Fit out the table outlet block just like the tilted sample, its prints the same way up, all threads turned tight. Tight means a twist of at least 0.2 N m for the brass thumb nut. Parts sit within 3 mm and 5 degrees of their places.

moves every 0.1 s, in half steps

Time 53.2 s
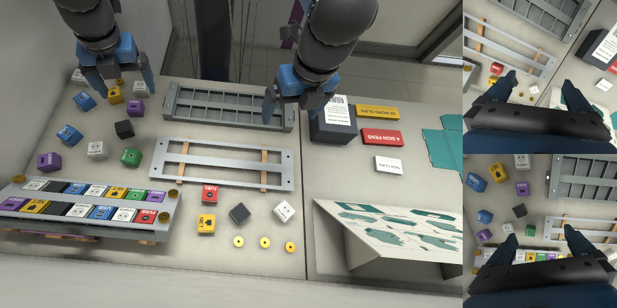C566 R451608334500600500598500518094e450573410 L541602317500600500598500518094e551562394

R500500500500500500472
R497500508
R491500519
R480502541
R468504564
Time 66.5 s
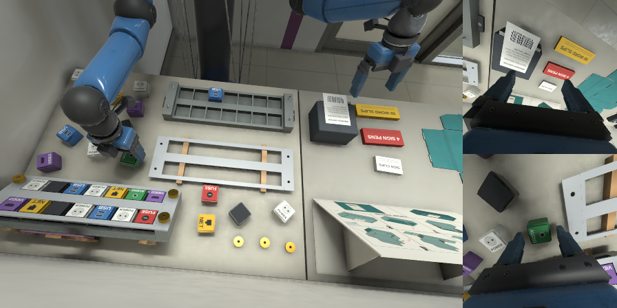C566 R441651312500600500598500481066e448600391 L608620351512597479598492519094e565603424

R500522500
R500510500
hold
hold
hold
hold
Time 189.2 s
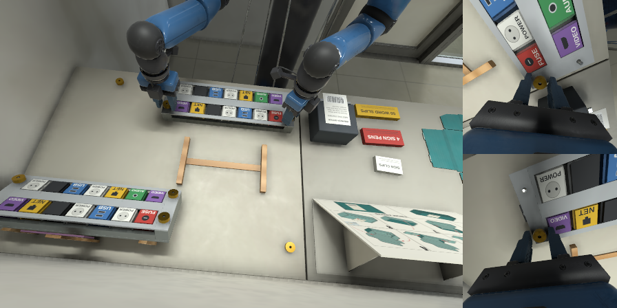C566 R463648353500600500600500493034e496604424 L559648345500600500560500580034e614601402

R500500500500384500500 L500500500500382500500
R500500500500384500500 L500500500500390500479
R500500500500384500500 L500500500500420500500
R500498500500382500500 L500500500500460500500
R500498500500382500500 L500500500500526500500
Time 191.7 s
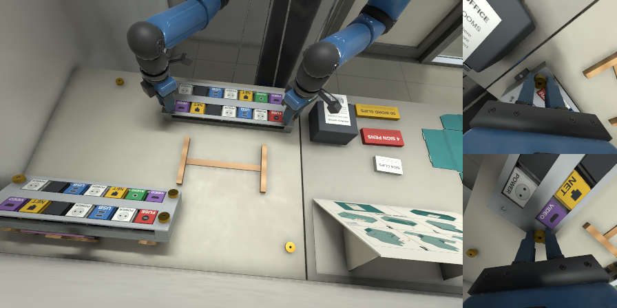C566 R463648353500600501561500421023e496604424 L559648346500600500415500448024e614601402

R500500498500616502500 L500500500500616500500
R500500498500616500500 L500500498502616500500
R500500498500618500500 L498500498502612500511
R500500498500618500500 L498500498500582500500
R500500498500616500500 L498500500500548502500
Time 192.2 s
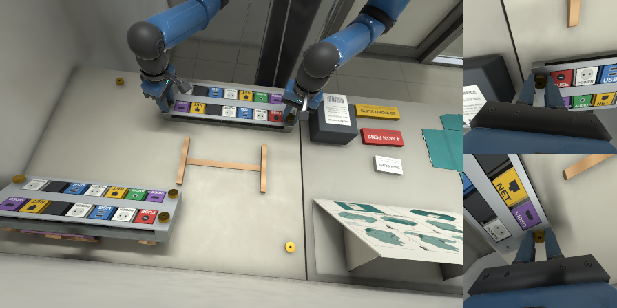C566 R463648353500600501466501406023e496604424 L559648346500600500408500539023e614601402

R500500498500616502500 L498500500500522502500
R500500498500618502500
R500500498500618500500
R500500498498612502511
R500500498500582502500
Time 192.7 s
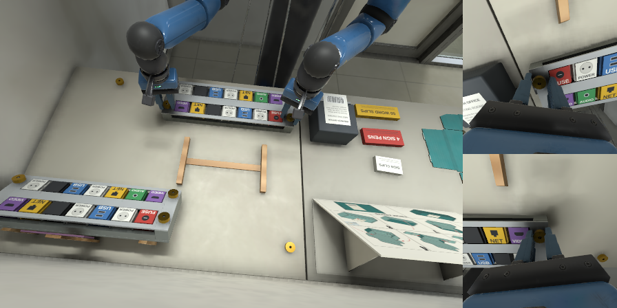C566 R463648353500600501401500489023e497604424 L559648346500600500415500552034e614601402

R500498498500548500500
R500500498500522500500
hold
hold
hold
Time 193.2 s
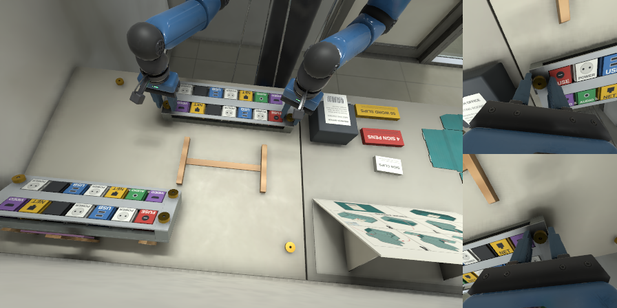C566 R463648353500600500402500521034e496604424 L559648345500600500415500552034e614601402

hold
hold
R500498500500450500500 L500500498500450500500
R500498500500400500500 L500500500500402500500
R500500500500384500500 L500498500500386500500
R500500500500384500500 L500498500500384500500
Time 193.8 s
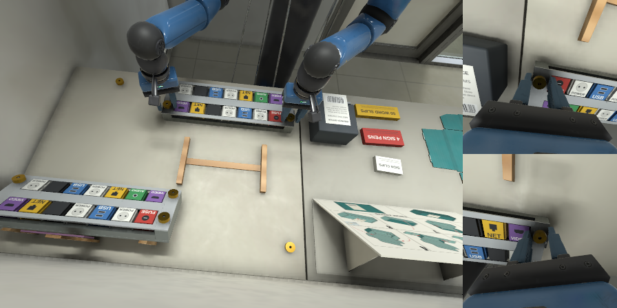C566 R463648353500600500407500463034e496604424 L559648345500600500400500496034e614601402

R500500500500384500500 L500500500500382500500
R500500500500382500500 L500500500502382500500
R500500500500382500500 L500500500502382500500
R500500500500384500500 L500500500500382498500
R500500500500384498500 L500500500500384498500
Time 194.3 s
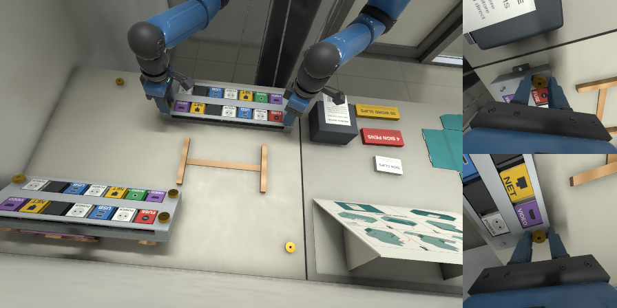C566 R463648353500600500493500400034e497604424 L559648345500600500461500408034e614601402

R500500500502382500500 L500500500500384500500
R500498500500384500500 L500500500500384500500
R500498500500384500500 L500498500500384500500
R500500502500382500500 L500498500500382500500
R500500500500382500500 L500500500500382500500
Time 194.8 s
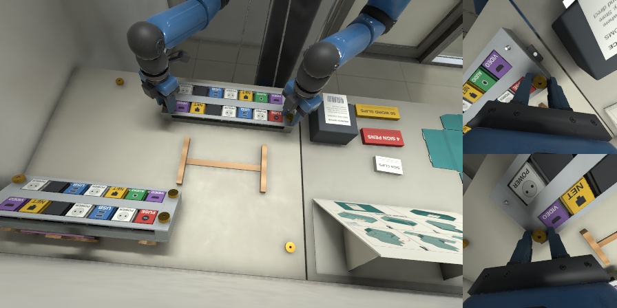C566 R463648353500600500587500450034e497604424 L559648345500600500565500424034e614601402

R500500500500384500500 L500500500500384500500
R500500500502384500500 L500500500500384500500
R500500500502384500500 L500500500500382500500
R500498500500382500500 L500500500500382500500
R500498500500382500500 L500500500500384500500
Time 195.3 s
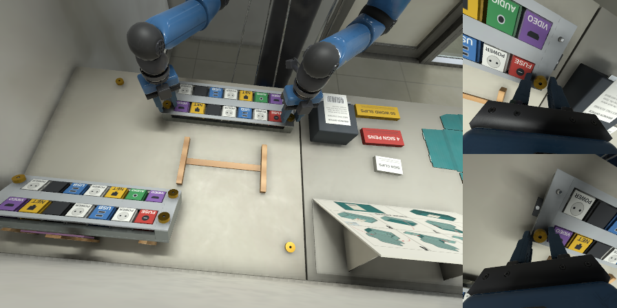C566 R463648353500600500583500556034e496604424 L559648345500600500597500526034e614601402

R500500500500384500500 L500500502500384500500
R500500500500384500500 L500498502500384500500
R500500500500384500500 L502498500500382500500
R500500500500382500500 L500500500500382500500
R500500500500388500479 L500500500500390500479
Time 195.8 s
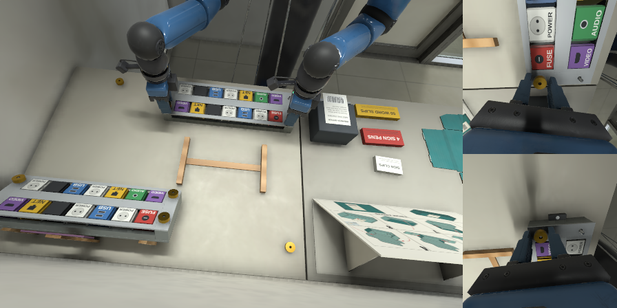C566 R463648353500600500486500599034e496604424 L559648345500600500519500598034e614601402

R500500500500418500500 L500500500500418500500
R500500500500460500500 L500500500500460500500
R500500502500528500500 L500500500500528500500
R502500498500588500500 L500500500500588500500
R502500498500614500500 L500500500500612502500
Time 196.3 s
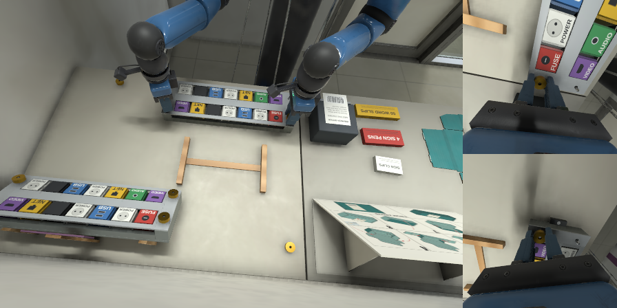C566 R463648353499600500470499595024e496604424 L559648345500600500502500600024e614601402

R502498498498616500500 L500500500500616502500
R502498498498616500500 L500500500500618500500
R500500498500618500500 L500500500500618500500
R500500498500618500500 L500500500500616500500
R501500496498618500500 L500500500500616500500
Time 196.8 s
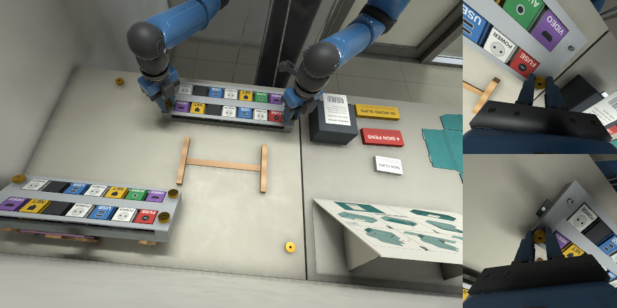C566 R463648353500600501579500561024e496604424 L559648346500600500595500532024e614601402

R501500496498618500500 L500500500500618500500
R501500496500618502500 L500500500500618500500
R501500496500618502500 L498500500500618500500
R500500498498618500500 L498500500500616500500
R500500498498618500500 L498500500500616500500
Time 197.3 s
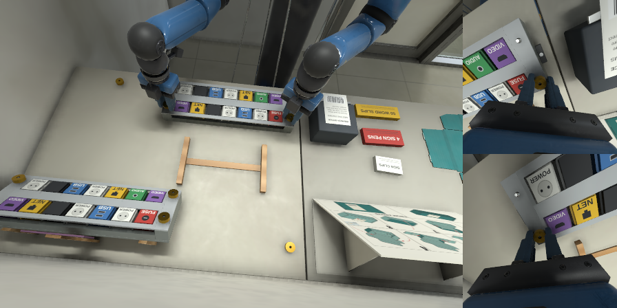C566 R463648353500600501590501455023e496604424 L559648346500600500570500429024e614601402

R500500498498618500500 L498500500502618500500
R500500498498616500500 L498500500502618500500
R500500498498616500500 L498500500500618502500
R500500498498618500500 L500500500500618502500
R500500498498618500500 L500500500500616500500
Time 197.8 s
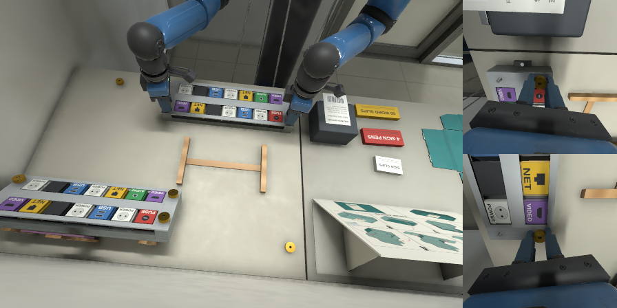C566 R463648353500600501499501400023e496604424 L559648345500600500466500406023e614601402

R500500498500618502500 L500500500500616500500
R500500498500616502500 L500500500500618500500
R500500498498616502500 L500500500500618502500
R500500498498618502500 L500500500500616502500
R501500496498618502500 L500500500500616500500
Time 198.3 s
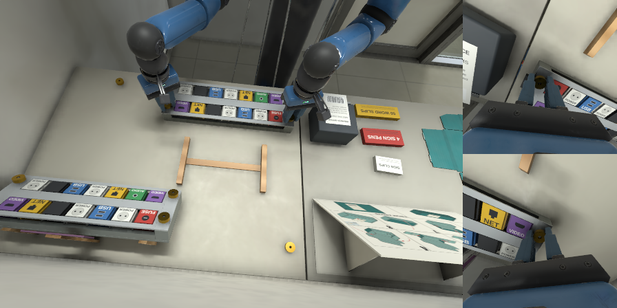C566 R463648353500600501409500457023e496604424 L559648346500600500401500489023e614601402

R501500496500610502511 L498500500500612500511
R501500496500582502500 L498500500500582500500
R501500496498540502500 L498500500500540500500
R501500496498472500500 L498500500500472500500
R500500500500412500500 L500500500500412500500
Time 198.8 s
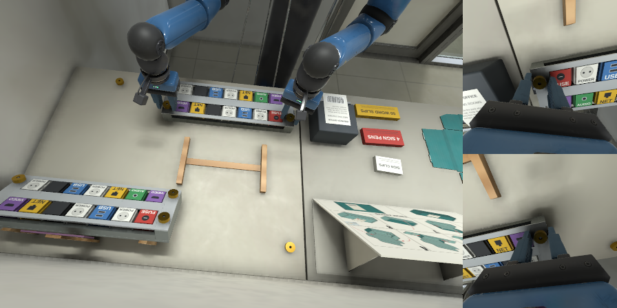C566 R463648353500600500401500513034e496604424 L559648345500600500410500544034e614601402

R498498502500388500500 L502500500500388500500
R500498502500384500500 L500498500500384500500
R500500500500384500500 L500498500500384500500
R500500500500382500500 L500500500500382500500
R500500500500382500500 L500500500500382500500
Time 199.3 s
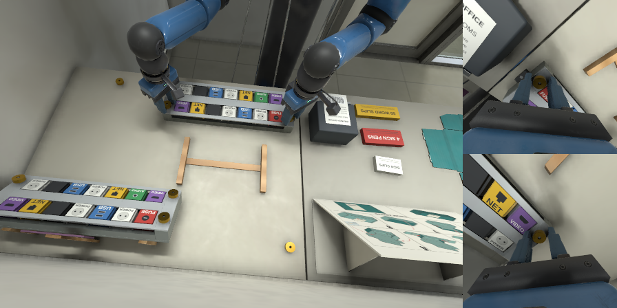C566 R463648353500600500450500413034e496604424 L559648345500600500425500434034e614601402

R500500500500384500500 L500500500500384500500
R500500500500384500500 L500500500500384500500
R500500500500382500500 L500500500500382500500
R500500500500382500500 L500500500500382500500
R500500500502384500500 L500500500500384500500
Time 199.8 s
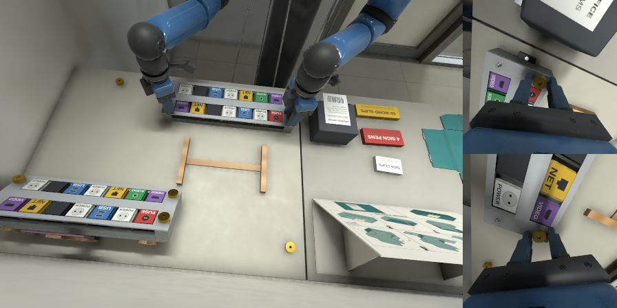C566 R463648353500600500547500412034e497604424 L559648345500600500515500401034e614601402

R500500500502384500500 L500500500502384500500
R500498500500382500500 L500500500502382500500
R500498500500382500500 L500498500500382500500
R500500502500384500500 L500498500500384500500
R500500500500384500500 L500500502500384500500
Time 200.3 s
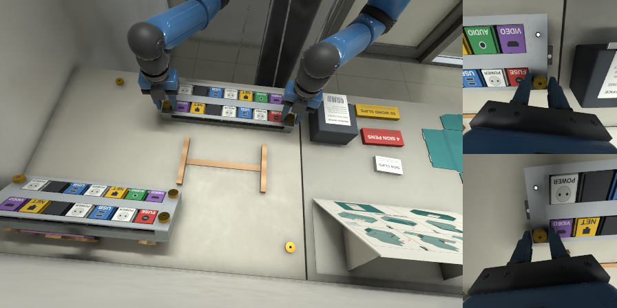C566 R463648353500600500600500504034e497604424 L559648345500600500596500471034e614601402

R500500500500382500500 L500500500500382500500
R500500500502382500500 L500500500500382500500
R500500500502384500500 L500500500500384500500
R500498500500384500500 L500500500500384500500
R500498500500384500500 L500500500500382500500
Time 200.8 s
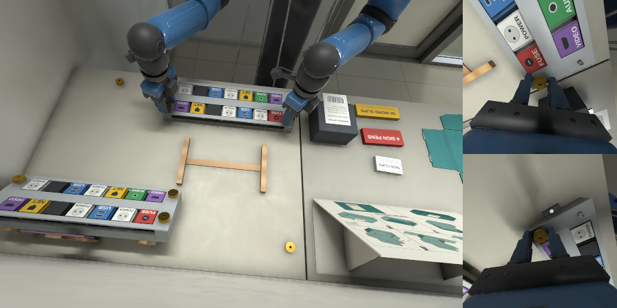C566 R463648353500600500530500595034e496604424 L559648345500600500560500580034e614601402

R500500500500382500500 L500498500500382500500
R500500500500388500479 L500498500500390500479
R500500500500418500500 L500500500500418500500
R500500500500452500500 L500500500500452500500
R500500500500478500500 L500500500500478500500
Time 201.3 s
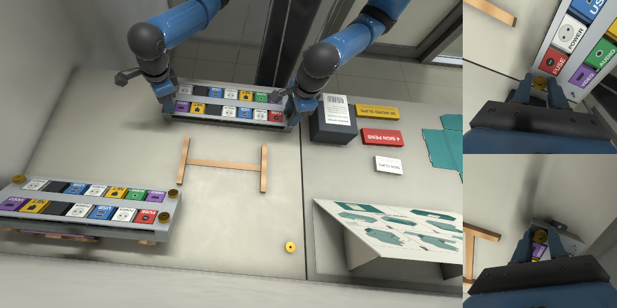C566 R463648353500600500451500587032e496604424 L559648345500600500482500598034e614601402

hold
hold
hold
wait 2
R502500498500550500500 L500500500500550500500
R502500498500600500500 L500500500500600500500
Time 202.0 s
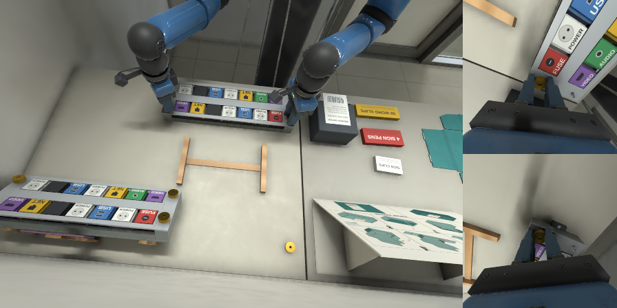C566 R463648353500600500459499591024e496604424 L559648345500600500492500600024e614601402

R500500498500616500500 L500500500500616500500
R500500498498618500500 L500500500500616500500
R500500498498620500500 L500500500502616500500
R500500498500620500500 L500500498502616500500
R500500498500620500500 L500500498500618500500
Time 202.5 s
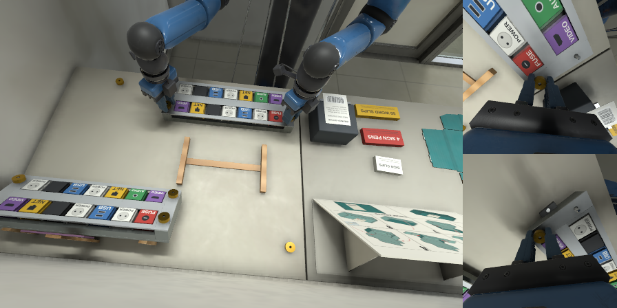C566 R463648353500600501563500577023e496604424 L559648346500600500585500552023e614601402

R501500496500618500500 L500500498500618500500
R501500496500618502500 L500500498500618500500
R501500496500618502500 L500500498500616502500
R501500496498618502500 L498500498500616502500
R501500496498618502500 L498500498500618500500
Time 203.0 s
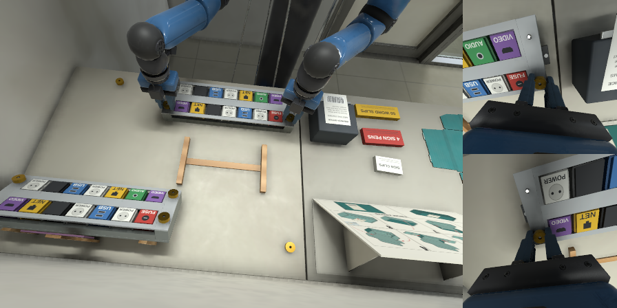C566 R463648353500600501599500488023e497604424 L559648346500600500590500456023e614601402

R501500496500618500500 L498500498500618500500
R499500496500618500500 L498500500500616500500
R499500496500618500500 L498500500500616500500
R498500498500618502500 L498500500500618500500
R498500498500618502500 L498500500500618500500
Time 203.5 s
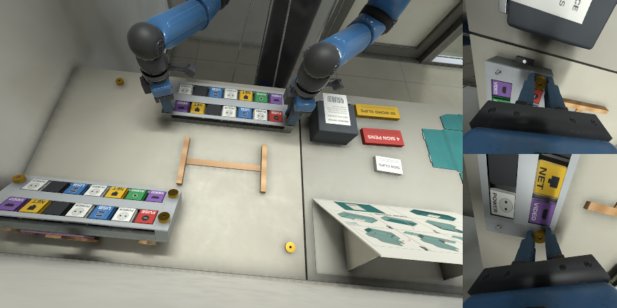C566 R463648353500600501521501402023e496604424 L559648345500600500488500401023e614601402

R498500498500618500500 L498500500500618500500
R498500498500618500500 L498500500502618500500
R498500498500618502500 L498500502502616500500
R498500498500618502500 L498500502500616500500
R498500498500616502500 L498500502500618500500
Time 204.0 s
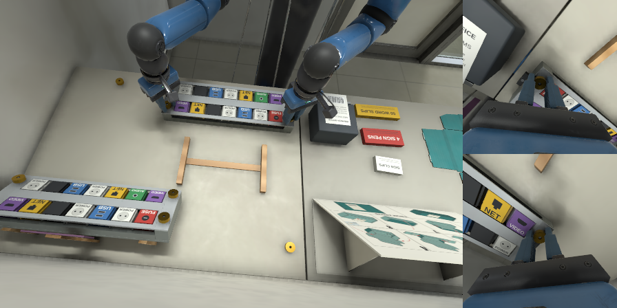C566 R463648353500600501428501430023e496604424 L559648345500600500410500457023e614601402

R500500498498616502500 L498500502500618500500
R500500498498612502511 L500500502500612500511
R500500498500582500500 L500500502500582500500
R500500498500540500500 L500500502500540500500
R500500500500472502500 L500500500500472500500
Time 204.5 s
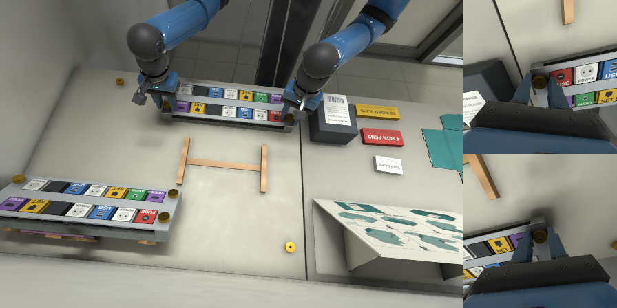C566 R463648353500600501401500516034e496604423 L559649345500600500412500548034e614601402

R500500500500412500500 L500500500500412500500
R500498500500388500500 L500500500500386500500
R500498500500384500500 L500500500500384500500
R500500500500382500500 L500500500500384500500
R500500500500382500500 L500500500500382500500
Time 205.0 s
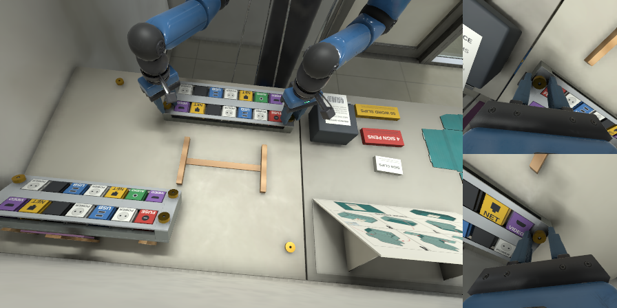C566 R463648353500600500424500434034e496604424 L559649345500600500407500463034e614601402

R500500502500384498500 L500498500500382500500
R500500500500384498500 L500498500500384500500
R500500500500384500500 L500500500500384500500
R500500500500384500500 L500500500500382500500
R500500500500382500500 L500500500500382500500
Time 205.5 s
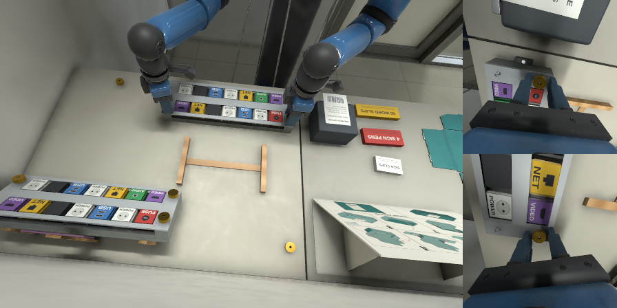C566 R463648353500600500526500403034e496604424 L559649345500600500493500400034e614601402

R500498500500382500500 L500500500500384500500
R500498500500384500500 L500500500500384500500
R500500500500384500500 L500500500500384500500
R500500500500384500500 L500500500500384500500
R500500502500382500500 L500498500500382500500
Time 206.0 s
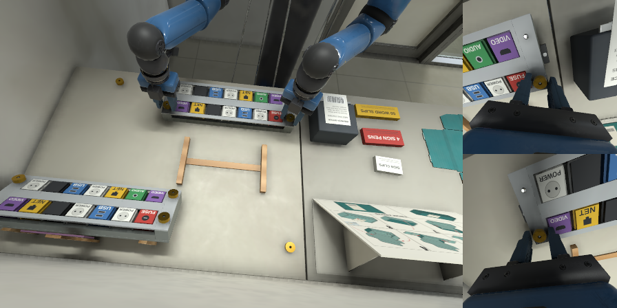C566 R463648353500600500600500492034e497604424 L559649345500600500591500459034e614601402

R500500500500382500500 L500498500500382500500
R500500500500384500500 L500500502500382502500
R500500500500382500500 L500500502500382502500
R500500500500382500500 L502500500500384500500
R500498500500384500500 L500500500500384500500
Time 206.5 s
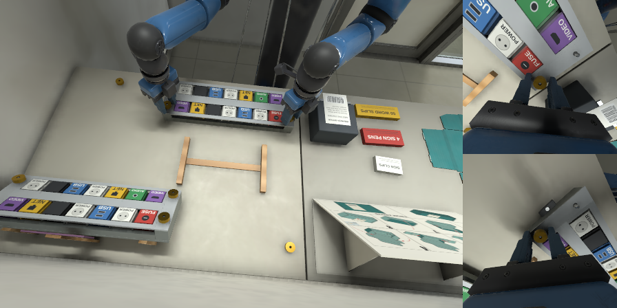C566 R463649353500600500560500580034e496604424 L559649345500600500583500556034e614601402

R500498500500384500500 L500500500500384500500
R500500500500382500500 L500500500500382500500
R500500500500388500479 L500500500500388500479
R500500500500418500500 L500498500500418500500
R500500500500452500500 L500498500500460500500
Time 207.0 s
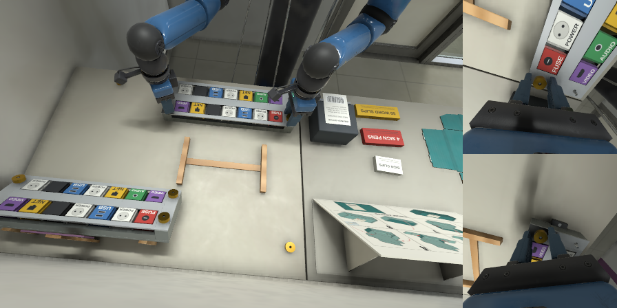C566 R463648353500600500454500589034e496604424 L559649345500600500486500599032e614601402

R500500500500478500500 L500500500500524500500
L500500500500580500500
L500500500500604500500
L500500500500608500500
L500500500500610500500
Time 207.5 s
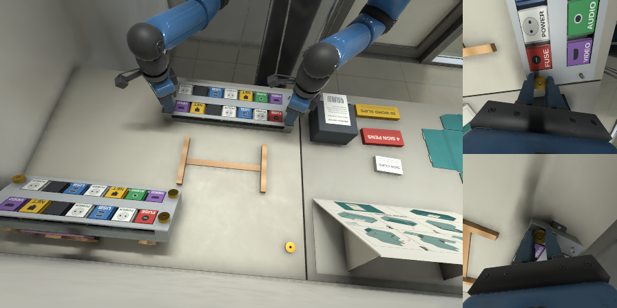C566 R463649353500600501446499584024e496604424 L559648345500600500549500587025e614601402

L500500500500610500500
L500500500500608500500
L500500500500608500500
L500500500500608500500
L500500500500608500500
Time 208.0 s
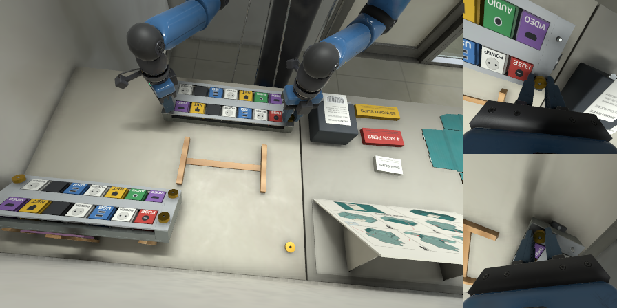C566 R463649353500600501446499584024e496604424 L559649346500600500600500501025e614601402

L500500500500608500500
L498500500500608500500
L498500500500610500500
L498500500500610500500
L498500500500608500500
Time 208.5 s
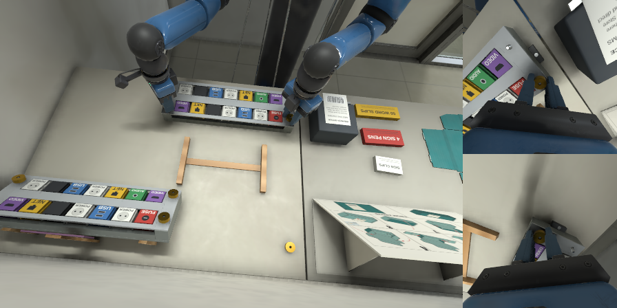C566 R463649353500600501446499584024e496604424 L559649345500600500552500415025e614601402

L498500500500608500500
L498500500500610500500
L498500500500608500500
L498500500500608500500
L498500500500610500500
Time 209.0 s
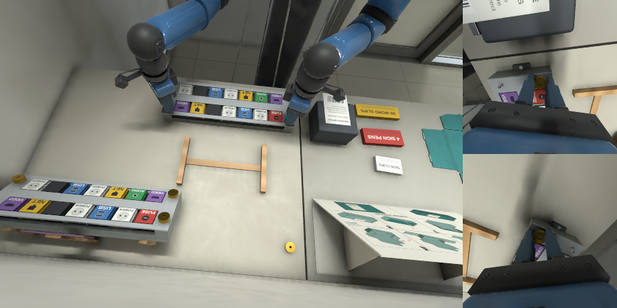C566 R463649353500600501446499584024e496604424 L559649345500600500463500407025e614601402

L498500500500608500500
L498500500502602500510
L498500500502578500500
L498500500500548500500
L500500500500522500500
